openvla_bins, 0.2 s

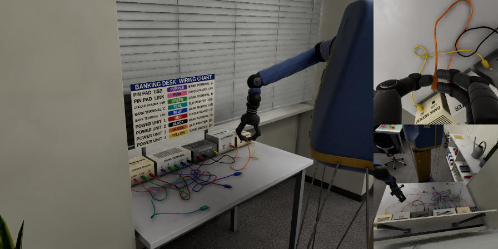R 363 94 1778, -8 92 39, -100 -9 1, 5, tips 0 -16 158, 15 9 159, -15 12 160. Camera 721, -2 -96 -29

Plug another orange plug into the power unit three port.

88 136 113 132 93 112 0 128 128 128 128 128 128 128 128 128
